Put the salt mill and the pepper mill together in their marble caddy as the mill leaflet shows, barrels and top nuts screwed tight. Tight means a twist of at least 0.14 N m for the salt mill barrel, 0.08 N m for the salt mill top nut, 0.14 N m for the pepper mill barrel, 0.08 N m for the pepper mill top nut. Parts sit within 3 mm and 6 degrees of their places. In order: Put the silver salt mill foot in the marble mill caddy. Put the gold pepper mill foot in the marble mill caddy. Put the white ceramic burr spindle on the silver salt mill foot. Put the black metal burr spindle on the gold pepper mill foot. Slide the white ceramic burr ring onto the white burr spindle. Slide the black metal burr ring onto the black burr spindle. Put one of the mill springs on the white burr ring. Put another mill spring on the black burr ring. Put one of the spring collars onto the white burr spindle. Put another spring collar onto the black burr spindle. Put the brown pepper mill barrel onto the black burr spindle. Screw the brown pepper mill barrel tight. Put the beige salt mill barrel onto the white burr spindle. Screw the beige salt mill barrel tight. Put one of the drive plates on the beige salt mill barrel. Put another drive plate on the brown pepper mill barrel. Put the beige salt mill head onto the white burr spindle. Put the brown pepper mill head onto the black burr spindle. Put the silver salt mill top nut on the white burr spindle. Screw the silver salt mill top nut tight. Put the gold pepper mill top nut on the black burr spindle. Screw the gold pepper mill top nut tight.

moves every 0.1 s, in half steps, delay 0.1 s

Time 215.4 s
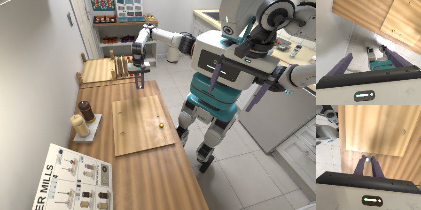C546 R473654441500600499406500467025e486590514 L567589345500600500426500567128e638536327

R439458556503406501500e521522518
R444462551503414501500
R454470541503432501500
R470480528503454501500
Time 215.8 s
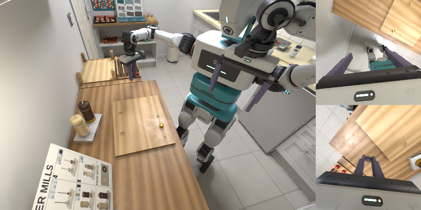C546 R461646453500600499446499416025e492595520 L567589345500600500426500567128e638536327

R483488514501474502500
hold
hold
hold
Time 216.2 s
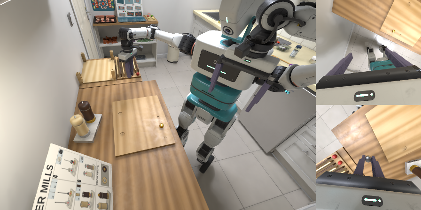C546 R458644456500600500460500408025e492595520 L567589345500600500426500567128e638536327

hold
hold
hold
R499500498
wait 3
B501500506
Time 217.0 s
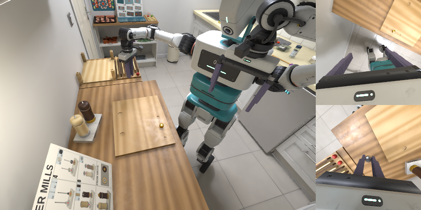C546 R458644455500600500460500408025e492595520 L567589345500600500426500567128e638536327

B502500518
B504500533
R501500497 B506500546
R501500497 L502500499 B507500556
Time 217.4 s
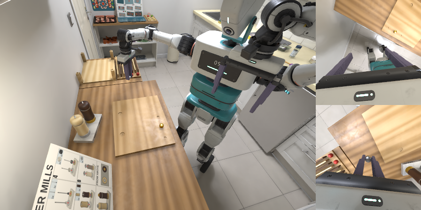C546 R456644445500600499467499406025e483595509 L572589343500600500421500562128e647536330

R501500497 L502500499 B508501565
B509501570
R501498497 B509501572
B509500571
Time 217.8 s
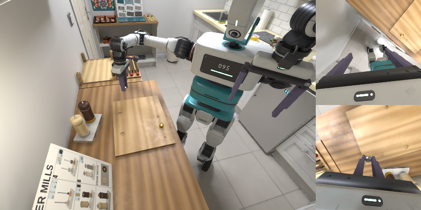C546 R454644417500600500483500401025e471595488 L586589337500600500412500547128e660536336

B509500567
B508500559
B506501549
R499500503 B504501537
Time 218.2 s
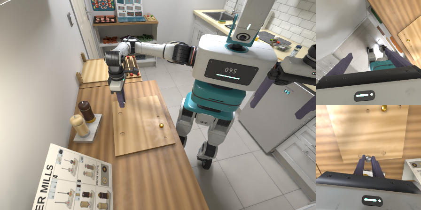C546 R459644382500600500505500400025e459594452 L605589333500600500404500527128e679536350

B503500523
R499500503 L498500501
R499500503
R499500503
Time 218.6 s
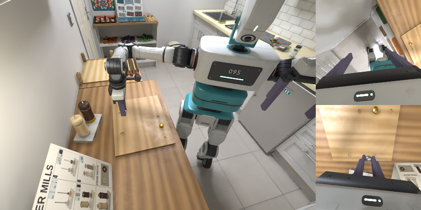C546 R461644373500600500511500401025e458595446 L611589333500600500402500521128e682536353

hold
hold
hold
hold
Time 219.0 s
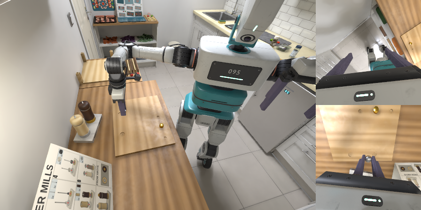C546 R461644374500600500511500401025e459595447 L610589333500600500402500521128e681536353

R486492499500498500500
R468484495500494500500
R444478489500488500500
R425474484501484502500
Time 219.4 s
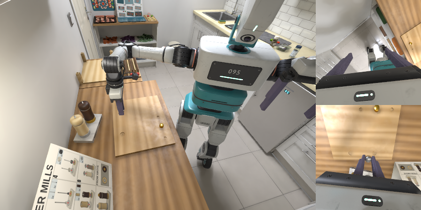C546 R458642373501600500513500401025e458594446 L610589333500600500402500521128e681536353

R411478478501482502500
R403486473499480503500
R400490470499478503500
R398490471499478503500
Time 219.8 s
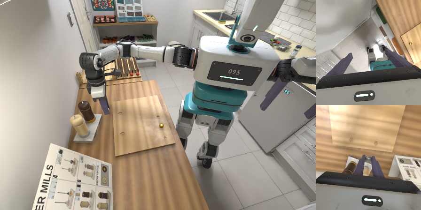C546 R439638369501600500526500404025e456590439 L610589333500600500402500521128e681536353

R400490470499478503500
R401492470499478503500
R407492471500480504500e504464423
R413494474500482504500
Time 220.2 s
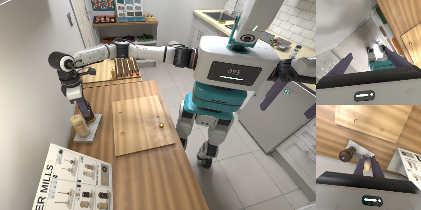C546 R418636363502600500542499409025e455584425 L610589333500600500402500521128e681536353

R432492480500486504500
R452496487499490503500
R473498492499494503500
hold
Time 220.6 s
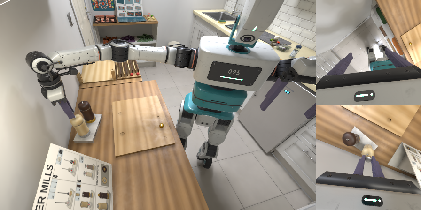C546 R402634359501600500552499415025e458578407 L610589333500600500402500521128e681536353

hold
hold
hold
hold
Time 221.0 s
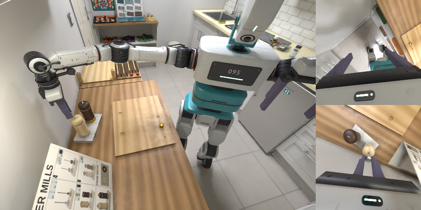C546 R402634358500600500552500415025e458578407 L610589333500600500402500521128e681536353

R500498500
R498498501
hold
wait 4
R509502504
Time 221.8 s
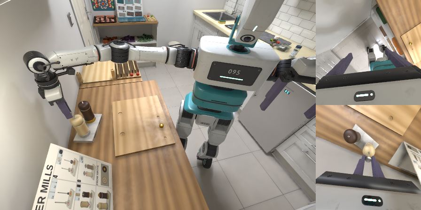C546 R402634358500600500552500415025e458578407 L610589333500600500402500521128e681536353

R517502511
R517506511
R514512508
R508514502
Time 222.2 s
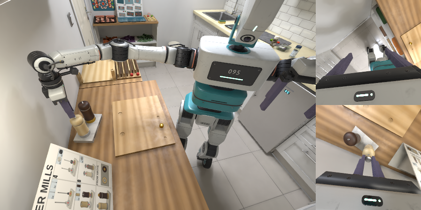C546 R405635360500600500552500415025e457580414 L610589333500600500402500521128e681536353

R503514501
R502516499
R500518500
R500512500
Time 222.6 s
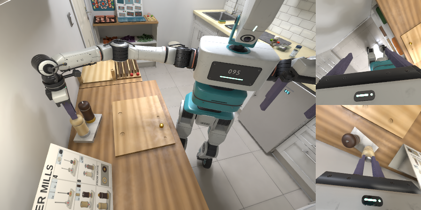C546 R406638360500600500552500415025e456581415 L610589333500600500402500521128e681536353

hold
hold
hold
R498506501500550500500
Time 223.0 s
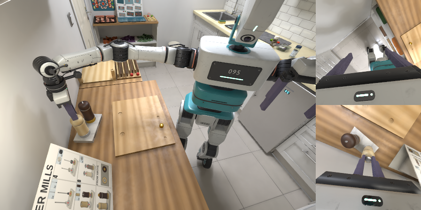C546 R406639360500600500552500415025e456581415 L610589333500600500402500521128e681536353

R496508502500598500500
R496510502500616500500
R498510501500618500500
R498510501500620500500e499496503
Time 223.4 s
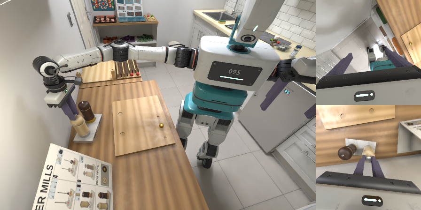C546 R406639360500600500487500401025e456581415 L611589333500600500402500521128e681536353

R496510502500620500500
R496510502500620500500
R496510502500620500500
R496510502500620500500
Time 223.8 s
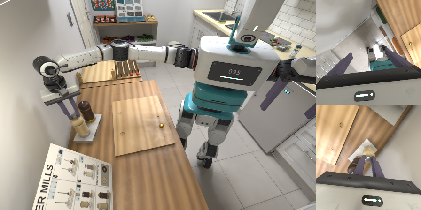C546 R406639360500600500414500448025e456581415 L611589333500600500402500521128e681536353

R496510502500620500500
R498510501500620500500
R498508501500610500500
R499504503500570500500
